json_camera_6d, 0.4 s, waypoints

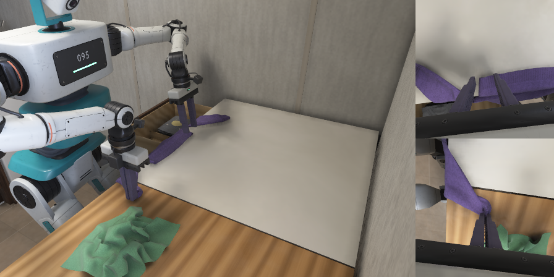R -222 164 901, 1 86 51, 87 25 -43, 4. L -69 -45 1206, 15 89 43, -49 44 -75, 46. Base. Camera 1417, -1 -86 -51
{"right": {"position": [-0.222, 0.164, 0.901], "rotation": [0.495, -0.445, 0.747, 0.869, 0.247, -0.429], "gripper": 0.004}, "left": {"position": [-0.069, -0.045, 1.206], "rotation": [0.858, 0.099, -0.504, -0.492, 0.444, -0.749], "gripper": 0.046}, "base": [0.000, 0.000, 0.000]}

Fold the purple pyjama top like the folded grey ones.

{"right": {"position": [-0.221, 0.164, 0.901], "rotation": [0.494, -0.444, 0.747, 0.869, 0.246, -0.429], "gripper": 0.001}, "left": {"position": [-0.073, -0.038, 1.214], "rotation": [0.858, 0.099, -0.504, -0.492, 0.444, -0.749], "gripper": 0.046}, "base": [0.000, 0.000, 0.000]}
